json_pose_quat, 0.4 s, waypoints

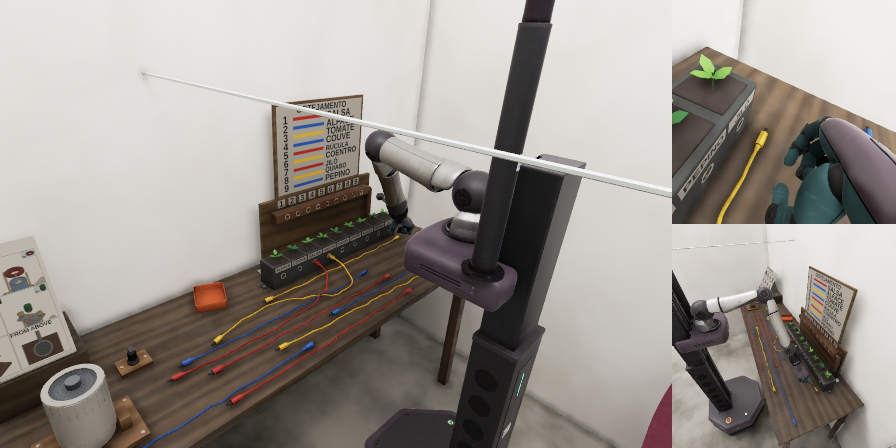R 556 -360 62, 29 0 -96, -1 -100 0, 11, tips 17 28 106, 17 65 108, 6 43 74, -10 40 66, -21 39 60. Base. Camera -372 907 834, 65 -63 -43, -69 -72 3
{"arm": {"position": [0.556, -0.360, 0.062], "rotation": [0.000, -0.989, 0.006, -0.149], "gripper": 0.011, "thumb": [0.017, 0.028, 0.106], "index": [0.017, 0.065, 0.108], "middle": [0.006, 0.043, 0.074], "ring": [-0.010, 0.040, 0.066], "little": [-0.021, 0.039, 0.060]}, "base": [0.000, 0.000, 0.000]}

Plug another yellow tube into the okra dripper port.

{"arm": {"position": [0.566, -0.416, 0.040], "rotation": [-0.002, -0.989, 0.002, -0.151], "gripper": 0.010, "thumb": [0.017, 0.029, 0.106], "index": [0.017, 0.066, 0.108], "middle": [0.006, 0.044, 0.074], "little": [-0.021, 0.039, 0.059]}}
